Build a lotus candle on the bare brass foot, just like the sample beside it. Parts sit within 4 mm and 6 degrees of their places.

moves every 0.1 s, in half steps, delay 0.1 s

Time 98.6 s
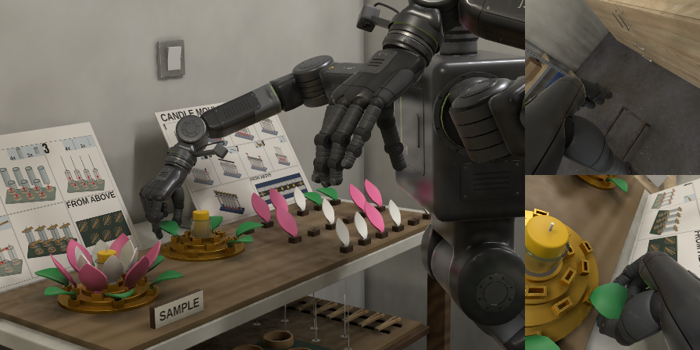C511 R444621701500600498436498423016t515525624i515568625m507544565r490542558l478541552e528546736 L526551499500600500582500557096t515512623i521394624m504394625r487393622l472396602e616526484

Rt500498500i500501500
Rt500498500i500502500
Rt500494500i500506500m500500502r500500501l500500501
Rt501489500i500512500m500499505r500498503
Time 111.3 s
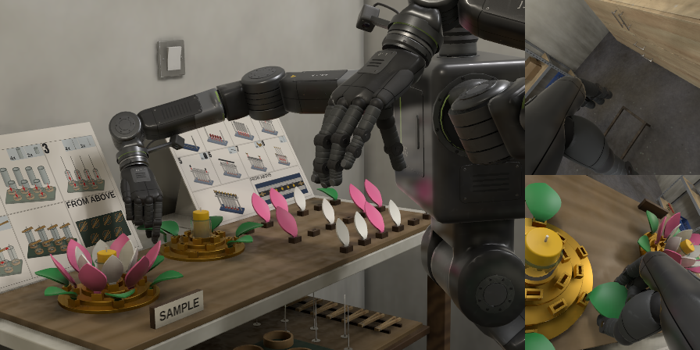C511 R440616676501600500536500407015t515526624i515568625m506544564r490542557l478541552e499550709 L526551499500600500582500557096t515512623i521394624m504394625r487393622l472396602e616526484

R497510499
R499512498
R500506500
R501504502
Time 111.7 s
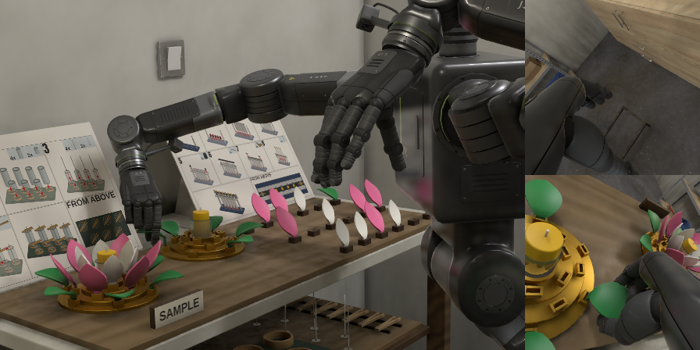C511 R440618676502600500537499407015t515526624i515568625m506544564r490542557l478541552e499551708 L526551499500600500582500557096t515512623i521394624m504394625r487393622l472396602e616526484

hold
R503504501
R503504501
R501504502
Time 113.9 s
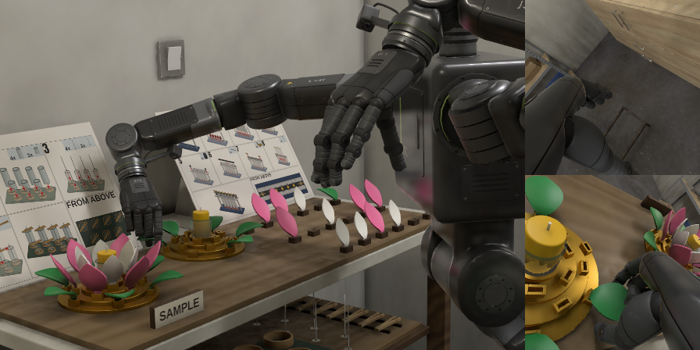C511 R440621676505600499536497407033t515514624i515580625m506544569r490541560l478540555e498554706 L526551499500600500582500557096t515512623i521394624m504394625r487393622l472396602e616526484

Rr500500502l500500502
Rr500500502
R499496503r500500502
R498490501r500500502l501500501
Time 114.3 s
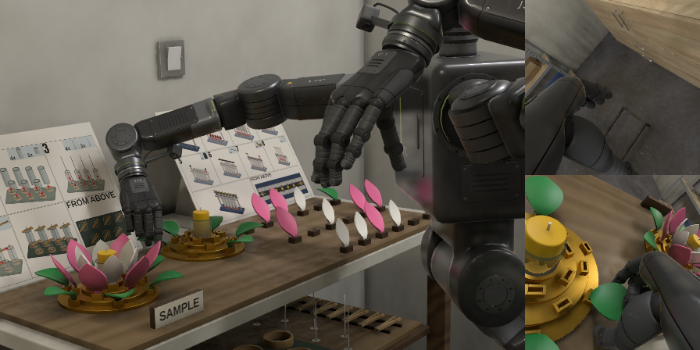C511 R440621676505600499536497407036t515512624i515581625m506544574r490541563l478540558e498554706 L526551499500600500582500557096t515512623i521394624m504394625r487393622l472396602e616526484

R498482501r500500502
R500474500r500500502l501499501
R498460501e501474504
R498450501t500503500i500497500r500499501l500499501
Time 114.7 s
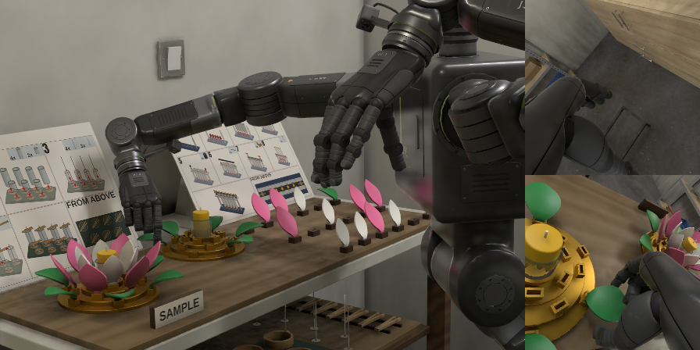C511 R440617676505600499536497407036t515512624i515581625m506544574r490541565l479540559e498552706 L526551499500600500582500557096t515512623i521394624m504394625r487393622l472396602e616526484

R498440501t500505500i500495500
R501434504t500505500i500495500
R509436513500504500500t500504500i500495500
R520444525500508500500t500504500
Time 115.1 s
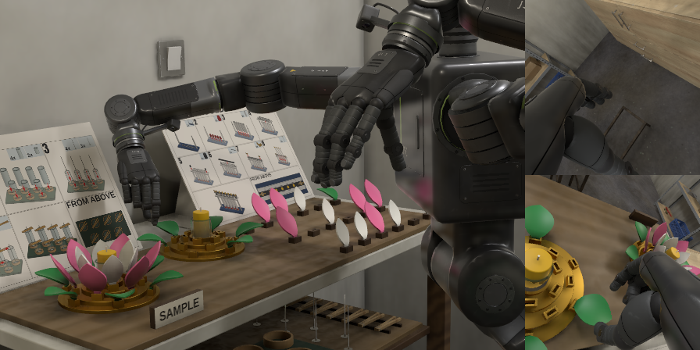C511 R440605676505600499535498406029t515516624i515576625m506544574r490540566l478539560e499546708 L526551499500600500582500557096t515512623i521394624m504394625r487393622l472396602e616526484

R536460545500512500500t500501500e544472560
R549474561500516500500t501505500i501495500m500500498r500501498l501500498e556476571
R562488579499520498500t500499500i500500501m500500501r500501500l501500500
R566494585500522500500t500504500i500496500m499500500r500500499l500500499
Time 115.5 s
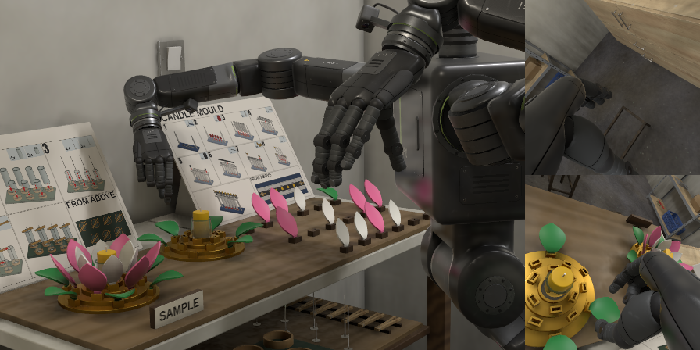C511 R448597686504600499526498403023t515520624i516572625m507544573r490540565l479539559e508540719 L526551499500600500582500557096t515512623i521394624m504394625r487393622l472396602e616526484

R571500589500522500500t500500501i499502500m500500501r500500501l500500501
R570500588500522500500
R570500588502524499500t500499500r500500501
R569498586502524499500
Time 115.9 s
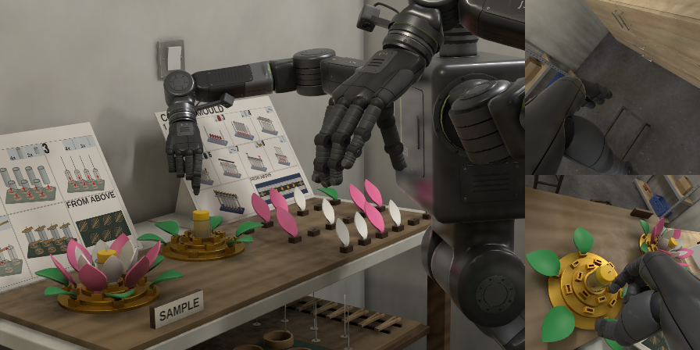C511 R462597705504600498510498401023t515520625i515573625m506544574r490540566l479539560e527541735 L526551499500600500582500557096t515512623i521394624m504394625r487393622l472396602e616526484

R569498586499524498500
R570500588499524498500
R569500586502522499500
R569500586502522499500
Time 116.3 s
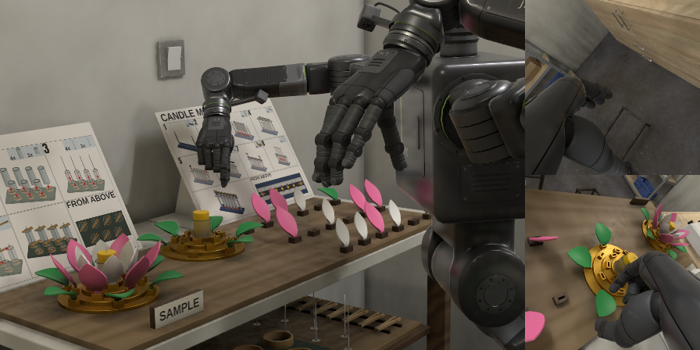C511 R477597723504600498493498400024t515520624i515574625m507544574r490540566l479539560e546545744 L526551499500600500582500557096t515512623i521394624m504394625r487393622l472396602e616526484

R569500586502524499500
R569500589502524499500
R569498586500524500500e569522501
R568498584500522500500e565522499
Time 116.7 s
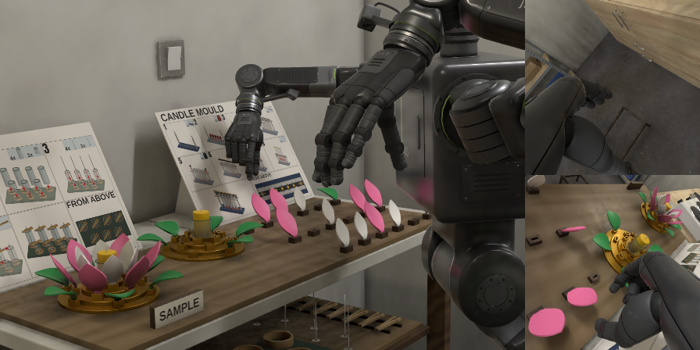C511 R492597741503600498476499403024t515520624i515574625m507544574r490540566l479539560e564548747 L526551499500600500582500557096t515512623i521394624m504394625r487393622l472396602e616526484

R569500586502524499500e557522497
R567500587502524499500e548518496
R567498587502524499500
R569498586502522499500
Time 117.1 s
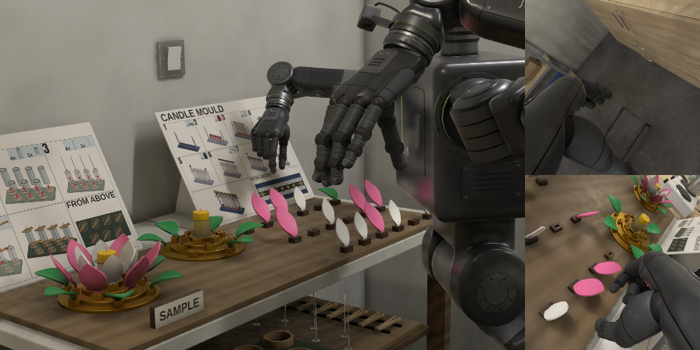C511 R507597759502600497460498409024t515520624i515574625m507544574r490540566l479539560e576553746 L526551499500600500582500557096t515512623i521394624m504394625r487393622l472396602e616526484

R569498586502522499500
R568500584502522499500
R562504579502522499500
R557510572502520499500
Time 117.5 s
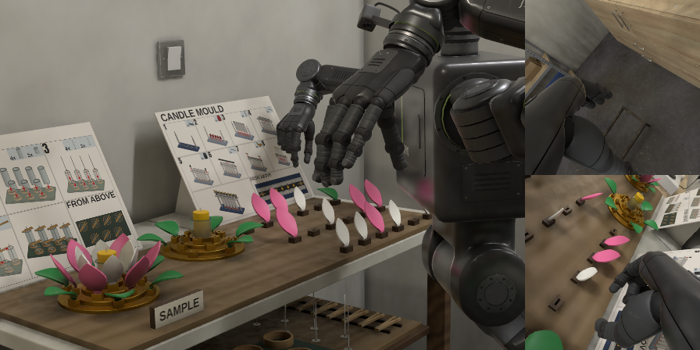C511 R521598777502600497445499416024t515520624i515574625m507544574r490540566l479539560e581554745 L526551499500600500582500557096t515512623i521394624m504394625r487393622l472396602e616526484

R544522557503516498500
R530536540503510498500
R515548521502506499500
R506550508
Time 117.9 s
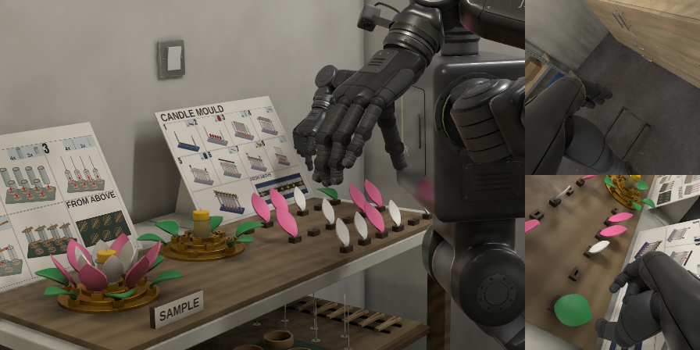C511 R530604788502600498437500422024t515520624i515574625m507544574r490540566l479539560e580553746 L526551499500600500582500557096t515512623i521394624m504394625r487393622l472396602e616526484

R500544500
R499534498
R499518498
hold
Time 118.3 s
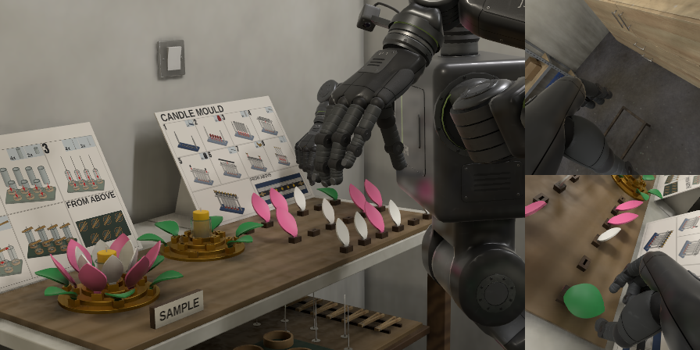C511 R531612789502600498436500423024t515520624i515574625m507544574r490540566l479539560e578555746 L526551499500600500582500557096t515512623i521394624m504394625r487393622l472396602e616526484

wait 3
R498498497
R497498495
R497496495
hold
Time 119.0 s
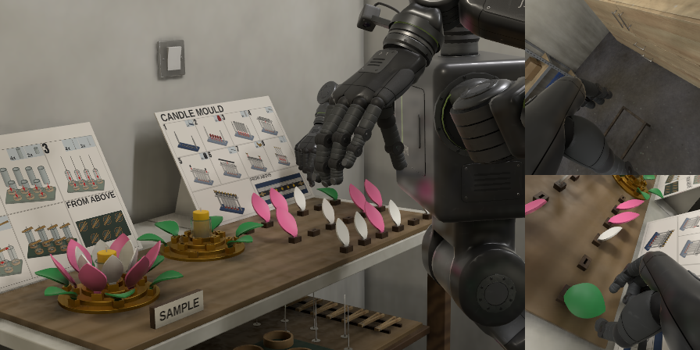C511 R531613789502600498436500423024t515520624i515574625m507544574r490540566l479539560e578555746 L526551499500600500582500557096t515512623i521394624m504394625r487393622l472396602e616526484

hold
hold
R499504498497500502500
R500510500495500506500
